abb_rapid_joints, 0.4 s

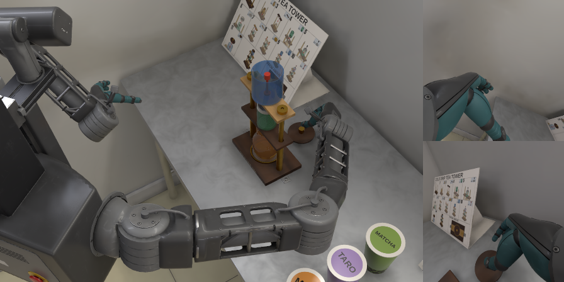R joints 72 63 -90 71 -66 22 -157, 686 -410 898, 23 61 -76, 94 -35 0, 24, tips 15 19 124, 16 74 125, 6 43 75, -10 40 66. L joints 129 11 -124 131 67 -98 -148, 466 83 1068, 80 -16 -58, -20 -98 0, 96, tips 15 13 123, 21 -105 124, 4 -107 126, -12 -107 122. Torso joints 327. Base. Camera -275 -586 2010, 55 30 -78, 38 -92 -8
T_ROB_R: MoveAbsJ [71.9,63.1,-90.2,71.2,-65.9,21.8,-157.2], vmax, fine, tool0;
T_ROB_R: g_MoveTo 24.3;
T_ROB_R: Set_thumb [14.9,19.4,124.0];
T_ROB_R: Set_index [15.6,74.1,125.1];
T_ROB_R: Set_middle [6.1,43.2,74.6];
T_ROB_R: Set_ring [-10.0,40.4,66.5];
T_ROB_L: MoveAbsJ [129.4,11.2,-124.2,130.9,67.5,-97.8,-148.3], vmax, fine, tool0;
T_ROB_L: g_MoveTo 96.0;
T_ROB_L: Set_thumb [14.9,12.7,122.8];
T_ROB_L: Set_index [21.2,-105.3,124.1];
T_ROB_L: Set_middle [3.6,-106.6,125.6];
T_ROB_L: Set_ring [-12.4,-106.9,122.1];
Set_torso [327.3];
Set_base [0.0,0.0,0.0];

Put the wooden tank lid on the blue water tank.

T_ROB_R: MoveAbsJ [69.8,61.9,-89.6,70.2,-65.2,20.4,-158.5], vmax, fine, tool0;
T_ROB_R: Set_thumb [14.3,19.1,124.2];
T_ROB_R: Set_index [15.5,74.3,125.1];
T_ROB_R: Set_middle [6.1,43.2,74.7];
T_ROB_R: Set_ring [-10.0,40.4,66.6];
T_ROB_L: MoveAbsJ [129.4,11.2,-124.2,130.9,67.4,-97.8,-148.3], vmax, fine, tool0;
T_ROB_L: Set_thumb [14.7,13.2,122.7];
T_ROB_L: Set_ring [-12.3,-106.9,122.1];
Set_base [-0.2,0.1,0.0];
